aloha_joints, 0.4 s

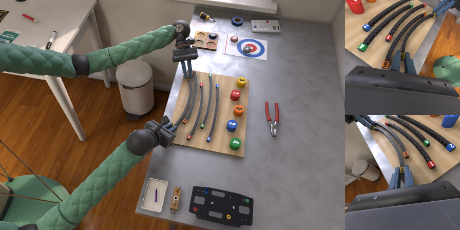R joints 31 -5 -40 92 -148 64 -15, 791 302 19, 40 72 -56, 87 -49 0, 11. L joints 27 36 11 74 84 -99 107, 820 585 19, 29 -77 -57, -93 -36 0, 11. Torso joints 638. Camera 873 -281 935, -8 57 -82, 99 15 1
[0.479, 0.634, 0.186, 1.293, 1.462, -1.731, 1.867, 0.10, 0.547, -0.087, -0.690, 1.607, -2.589, 1.114, -0.257, 0.10, 0.638]

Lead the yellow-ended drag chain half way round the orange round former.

[0.493, 0.640, 0.182, 1.309, 1.462, -1.741, 1.908, 0.00, 0.560, -0.103, -0.675, 1.611, -2.591, 1.147, -0.244, 0.00, 0.638]
